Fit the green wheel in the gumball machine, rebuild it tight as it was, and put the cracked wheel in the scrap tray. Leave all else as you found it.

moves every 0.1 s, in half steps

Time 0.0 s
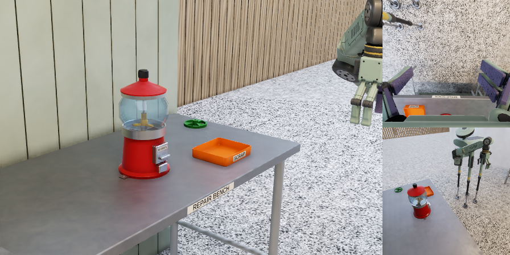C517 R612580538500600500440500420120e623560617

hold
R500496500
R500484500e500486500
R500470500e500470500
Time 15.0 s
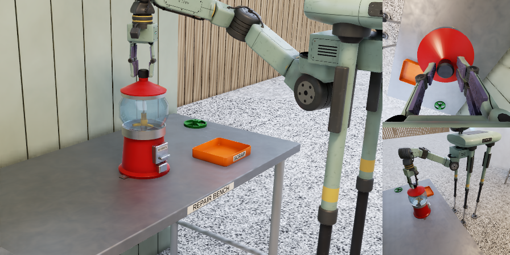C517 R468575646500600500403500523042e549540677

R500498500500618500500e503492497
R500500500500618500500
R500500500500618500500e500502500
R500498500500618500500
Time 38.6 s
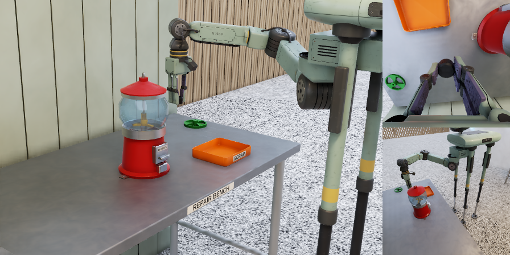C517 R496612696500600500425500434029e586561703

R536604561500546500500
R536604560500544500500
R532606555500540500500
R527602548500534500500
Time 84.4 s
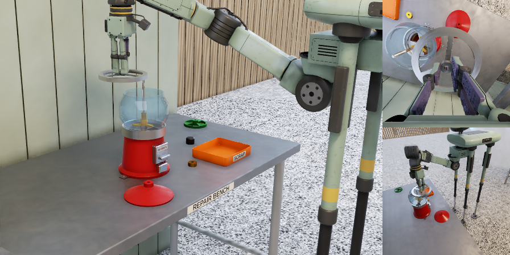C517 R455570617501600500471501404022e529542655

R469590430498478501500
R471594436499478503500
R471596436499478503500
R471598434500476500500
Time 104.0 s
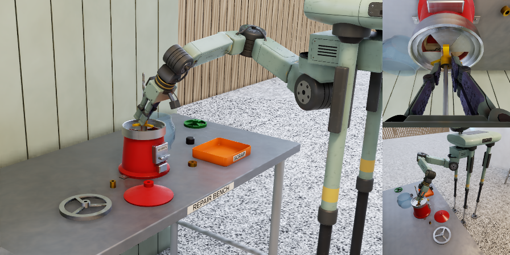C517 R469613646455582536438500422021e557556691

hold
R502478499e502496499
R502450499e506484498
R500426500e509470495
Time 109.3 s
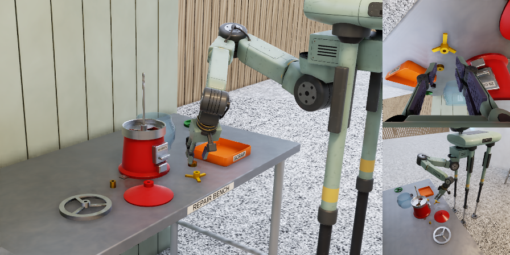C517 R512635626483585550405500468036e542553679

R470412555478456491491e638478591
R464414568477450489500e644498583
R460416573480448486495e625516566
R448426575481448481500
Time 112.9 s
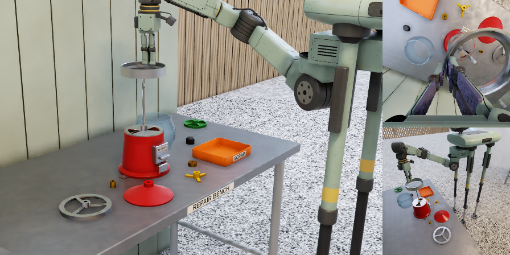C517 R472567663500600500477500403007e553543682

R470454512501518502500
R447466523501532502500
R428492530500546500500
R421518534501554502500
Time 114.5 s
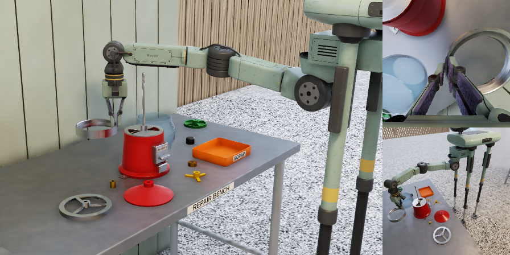C517 R441630677501600500401501486007e530573672

R491592503501518502500
R495576504499510503500
R498554501501504502500
R500534500
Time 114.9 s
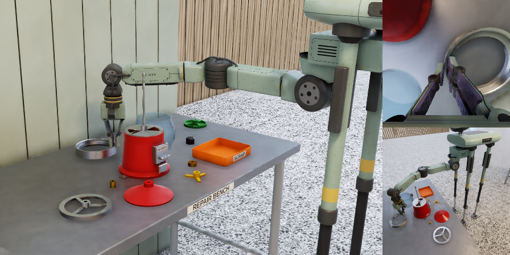C517 R439648678501600500400501496007e529582672

R500516500
R500504500
hold
hold
R500500500500500500517
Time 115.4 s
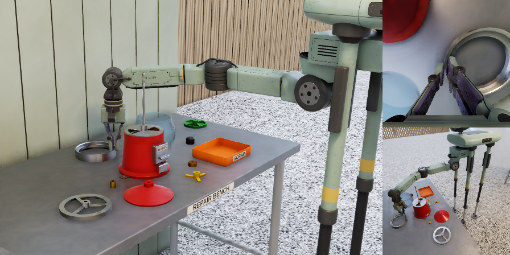C517 R439650678500600500400500496007e530583672

R500498500
hold
R500496500
R500478500
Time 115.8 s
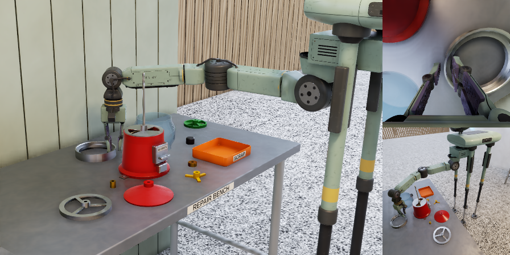C517 R439649678500600500400500496025e529583672

R502454499500498500500
R511426500504484501500
R523408505509468501507
R541396509514450504500
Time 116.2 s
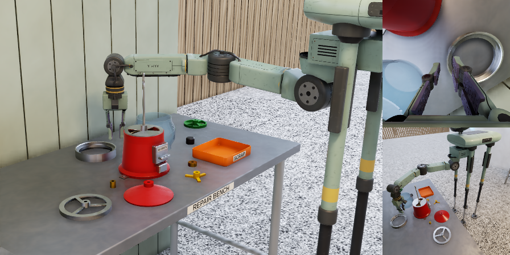C517 R442635678499600503401500484025e533575675

R556396510517438505513
R572408513517432507500
R584428509518430509506
R590450492517438513500
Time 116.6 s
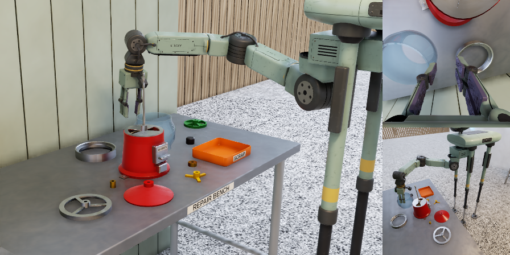C517 R456616680489598514420500440041e552561689

R592460468516446516500
R591466445514452516500e606480541
R587468429513456519500e596488532
R578472420512460521500
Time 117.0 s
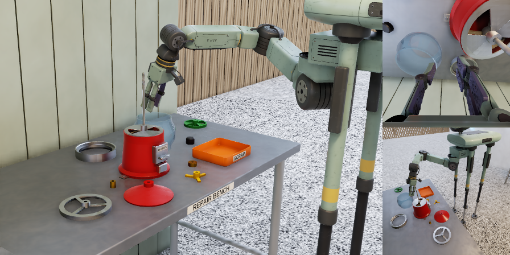C517 R474608671472594519445500417042e576556699

R567474413510462522500
R538480415507468519500
R506488421504474518500
R474498433503480516500
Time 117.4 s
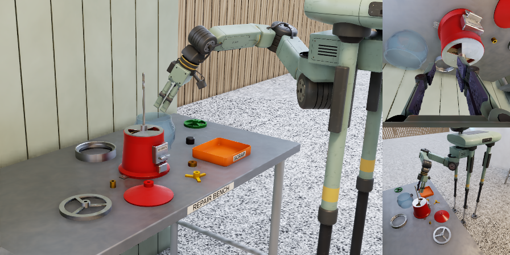C517 R485603652451586516470500404042e584555701

R456510448502484512500
R456526471501490508500
R461538492
R463546504
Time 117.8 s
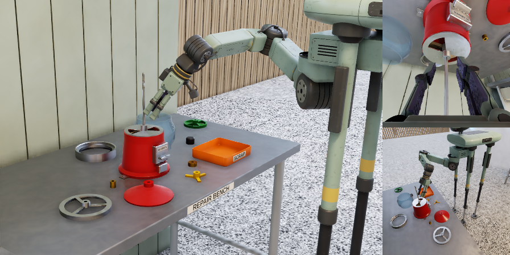C517 R476608645444582513478500403042e576557699

R464548506
R472542505
R480530505500500500460
R491514503500500500460
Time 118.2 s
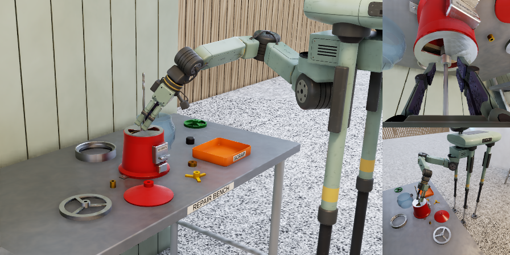C517 R470616646444582513478500403042e571562699

R498504501500500500460
R500500500500500500462
hold
hold
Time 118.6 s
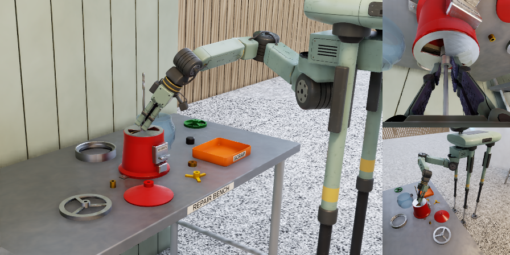C517 R469617646444582513478500402020e570562699

hold
hold
hold
hold
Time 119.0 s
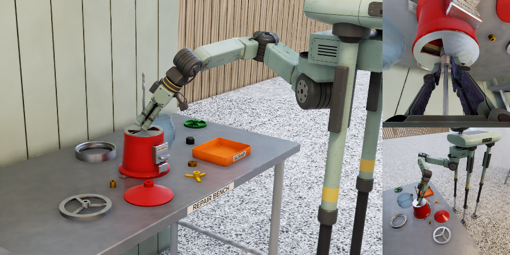C517 R469617646444582513478500402020e570562699

hold
hold
R500478500e502496499
R501454502
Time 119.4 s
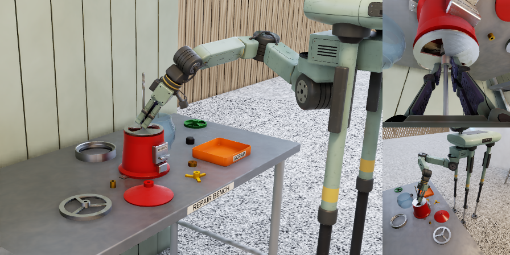C517 R469614646444582513478500402020e571562699

R501430502
R500414500
R500404500
R500402500
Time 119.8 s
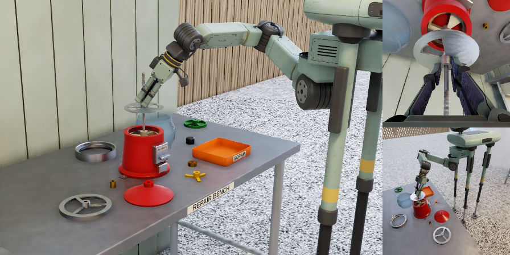C517 R470595646445582513478500402020e572554697

R500404500
R499404498e490484491
R499408498e481502494
R498412501e483490489
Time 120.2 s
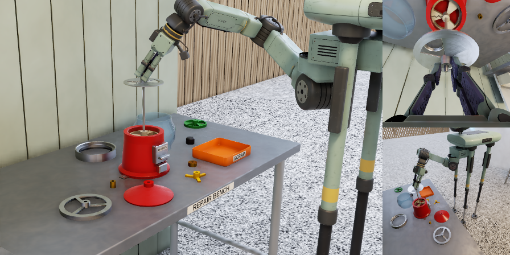C517 R469577646445582512478500402020e571549695

R498424501e481488488
R492438496501502502500e473498488
R472454487501506502500e458490477
R448466474500508500500e442480461
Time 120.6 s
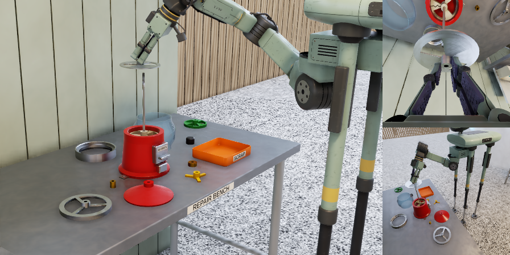C517 R465562644445582514475500403020e565547691

R425482463502512499500e416496449
R413502456501516502500e407506441
R420528460501518502500
R433546466501518502500
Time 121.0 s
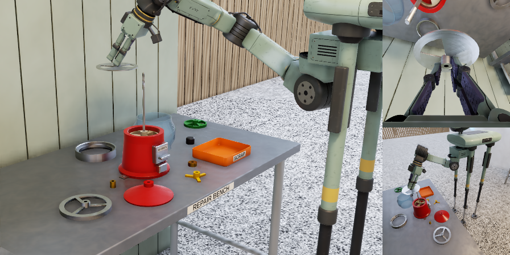C517 R448564636447583520464500407020e547546679

R443574469501520502500
R446598472501522502500
R452610477501522502500e454542472
R459612479499520503500e455552474
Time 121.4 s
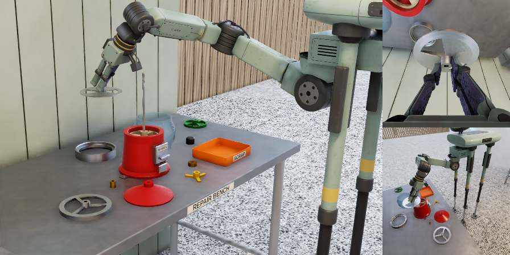C517 R437585630451582529449500414020e535552671

R461618480499520503500e456554471
R464618481500522500500e456556465
R466616480500520500500
R466618482501520502500
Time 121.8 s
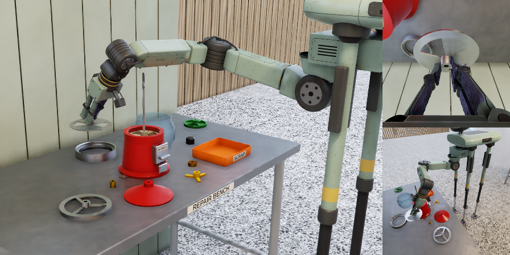C517 R430607626455582536438500422020e526564663

R465618485501520502500
R468620486500518500500
R473614488498514501500
R476610493498510501500
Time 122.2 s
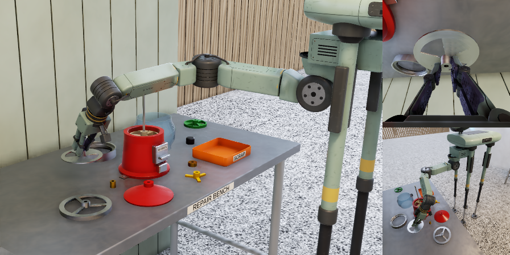C517 R422635623461582542427500432020e518576653

R484594497500506500500
R492576496500504500500
R497556499
R500536500
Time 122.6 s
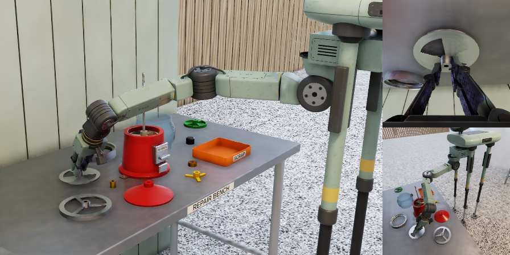C517 R420649622462582543425501433020e516584648

R501520502
hold
R500502500500500500500
hold
R502502499500500500522
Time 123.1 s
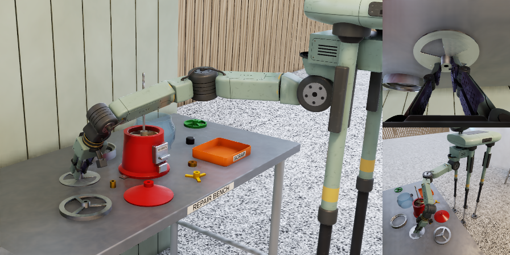C517 R420651623462582543425500433020e516585648

hold
hold
hold
hold
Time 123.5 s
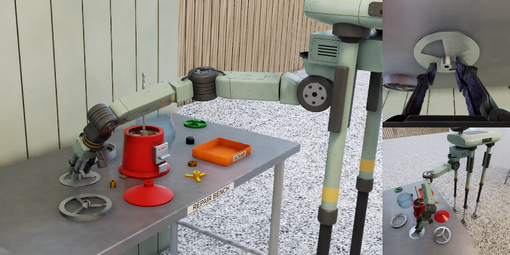C517 R420651623462582543425500433042e516586648

hold
R500496500
R507482491e501498504
R519462481
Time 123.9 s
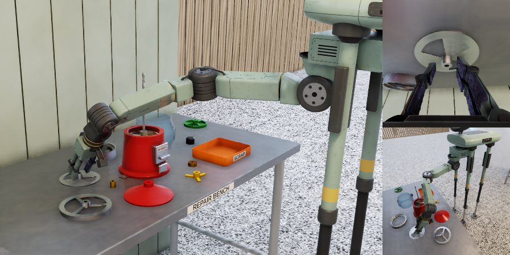C517 R421650622462582543425500433042e516585649

R532442476
R542424475
R557414482
R572406494500498500500
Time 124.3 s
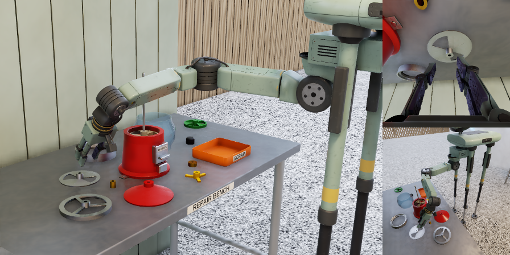C517 R430634617461582543426500433042e519576654

R580410506
R586414514499498498500e539454558
R591424523e545462561
R599432533501498497500e554456564
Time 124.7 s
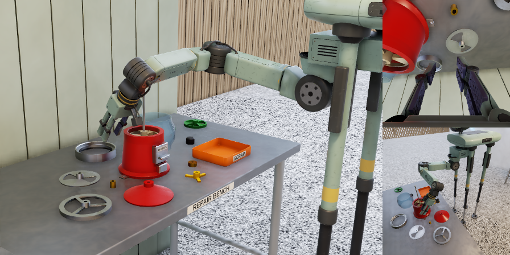C517 R449615619460582541427499431042e527566667

R602446543501498497500e569436565
R603458551e578442566
R589474556499500498500
R573488557499498498500
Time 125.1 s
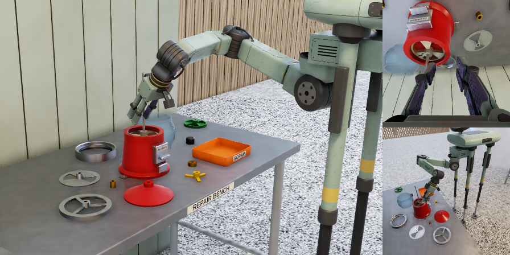C517 R470606630459581541429499430042e544556681

R544510552
R520526546
R500530532501500497500
R492526520
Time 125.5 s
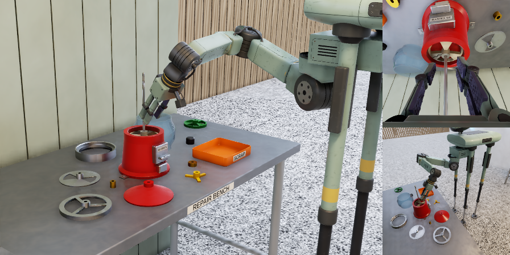C517 R476610639459582541429500429042e552557688

R494516506
hold
hold
hold
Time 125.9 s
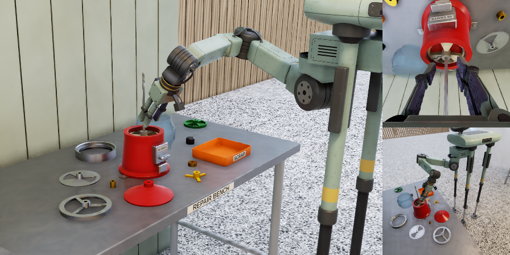C517 R475612640459582541429500429042e552558689

R493514509
R484530516
R479540520
R479542520e498528507
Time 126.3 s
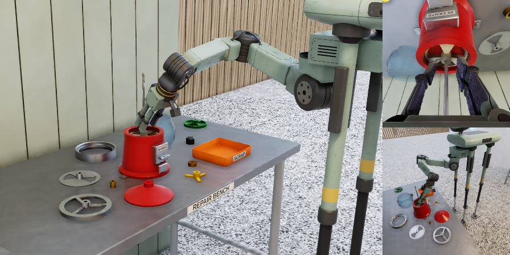C517 R471618643460582541429500429042e552561689

R483534517e498528507
R487524511e499516504
R493512505
hold
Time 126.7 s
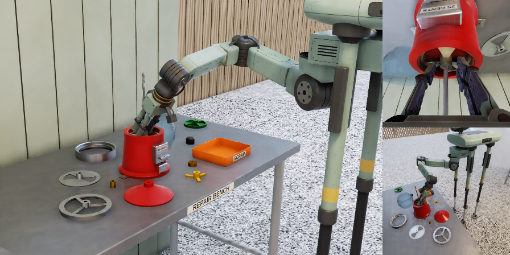C517 R469623645459582541429500429042e551565690

hold
R501500502500500500460
R501500502500500500460
R500500500500500500460
hold
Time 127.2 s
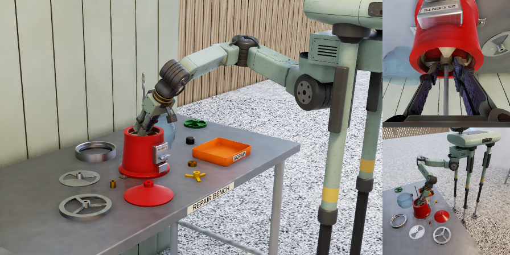C517 R469623646459582541429500429026e552565690

hold
hold
hold
hold
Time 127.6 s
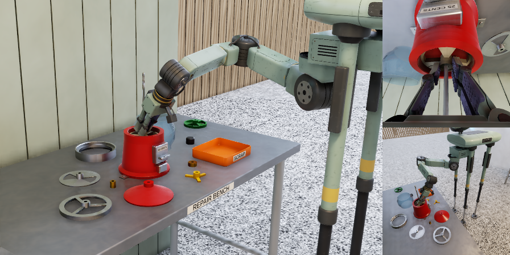C517 R469623646459582541429500429023e552565690

hold
hold
R500478500
R500450500
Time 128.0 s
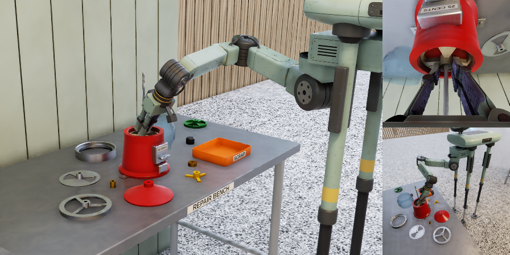C517 R469621646459582541429500429023e552564690

R500424500
R500410500
R500402500e511460494
R500402500500500500500
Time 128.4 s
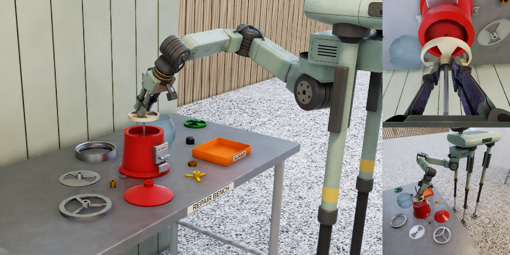C517 R469603646459582540429500429023e554555689

R498402501
R500400500
R500400500
R500404500
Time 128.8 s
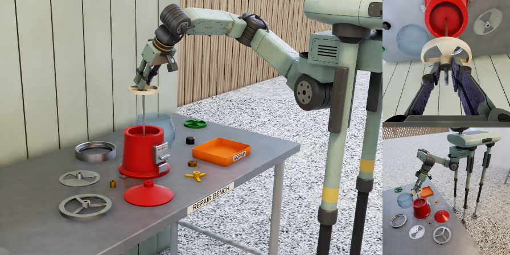C517 R469583646459582540429500429023e556545685

R500414500e500468483
R503426501500502500500
R513438508500506500500
R532456518500512500500
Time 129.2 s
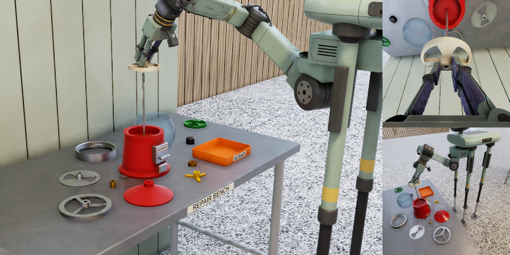C517 R471564646460582541428500431023e557538682

R561480534500522500500
R586504546500532500500
R594534552500540500500
R594562552501544497500e550518533
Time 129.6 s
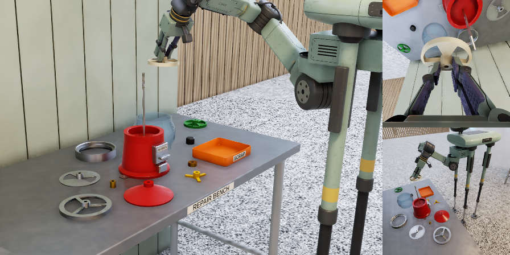C517 R487564655469582549415499448023e568537687

R584582547501544497500
R581594544499544498500
R578596541499542498500e542516523
R575600539499542498500e548498515
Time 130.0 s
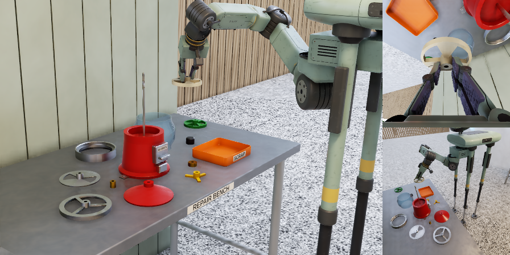C517 R505583665487582556403500478023e578541693

R572596536497542499500e543502513
R572598536498542501500e534522520
R572602536500540500500e529536524
R569602535500538500500
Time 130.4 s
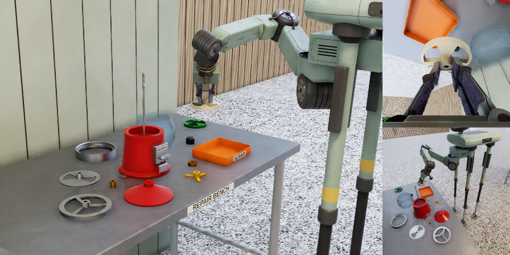C517 R521605673504582557400500508023e586545697

R564600531500536500500
R557598529497532499500
R541590521497524499500
R525576512500516500500e496506501
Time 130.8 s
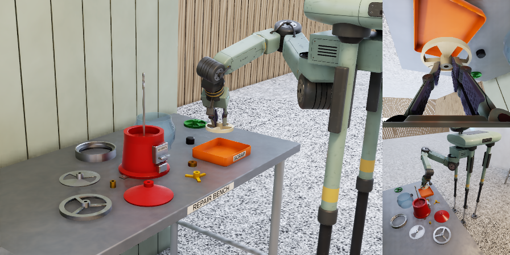C517 R533626679518582554405500532023e590554701

R512556504e488492496
R502536499
R500518500
hold
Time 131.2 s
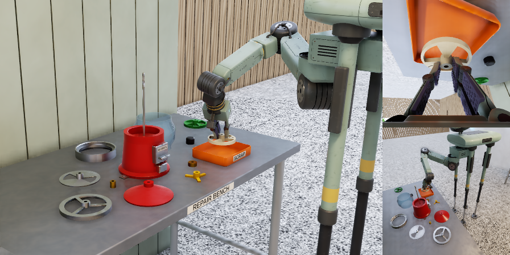C517 R535636680520582554406500535023e588554701

hold
hold
R500518500
R500538500
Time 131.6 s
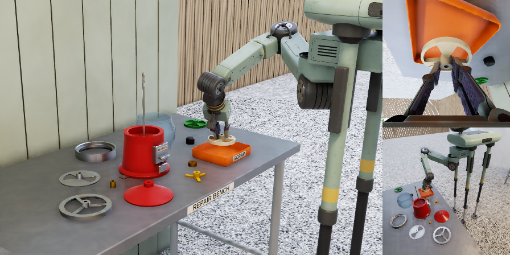C517 R535637680520582554406500534023e587555701

R497550499
R499552498
R500542500
R500532500
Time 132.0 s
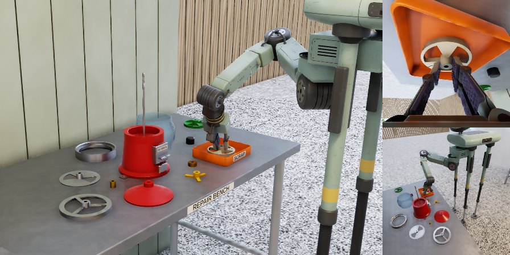C517 R534647680520582554406500534023e583561702

R500516500
R500504500
hold
hold
R500502500500500500519
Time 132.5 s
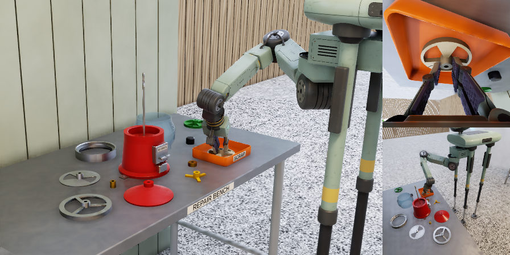C517 R534649680520582554406500534023e583562702

hold
hold
hold
hold
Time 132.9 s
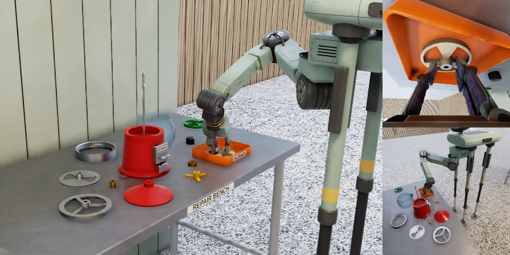C517 R534650680520582554406500534042e583562702

hold
R498490494
R494474483
R490462478
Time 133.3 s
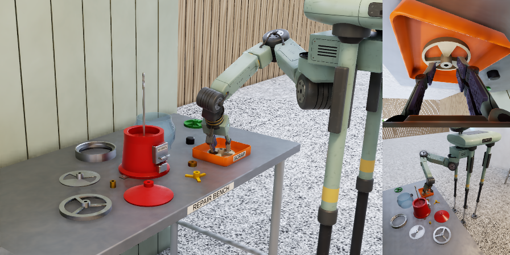C517 R534648679520582554406500534042e582561702

R488458479500498500500
R487458494500492500500
R486466522500486500500
R486474556500476500500
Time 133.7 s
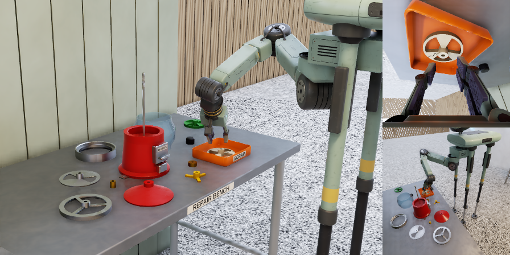C517 R531638677516582555404500529042e583555701

R484482586500466500500e581482508
R482488606500462500500e596488507
R482494612500460500500e603520510
R482498619500458500500e602530507
